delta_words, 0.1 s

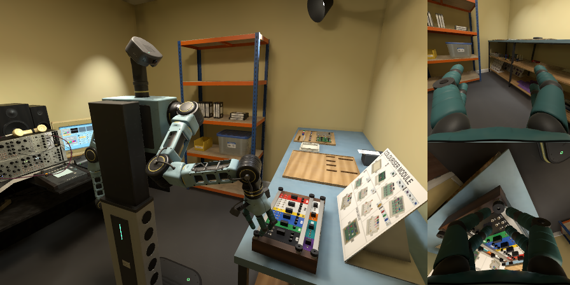R 146 464 600, 22 97 13, -50 0 87, 23, tips 18 -20 131, 19 19 131, -19 19 131, -19 -20 131. L -488 669 1240, 85 -10 51, 51 -4 -86, 112, tips 19 66 131, 19 -66 131, -19 -66 131, -19 66 131. Base. Camera 1401, -1 28 96, 100 2 0

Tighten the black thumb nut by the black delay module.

R left 6 down 5 away 5 ccw 29 close 1t501501500i500500500 L right 0 tipaway 0 B500500500
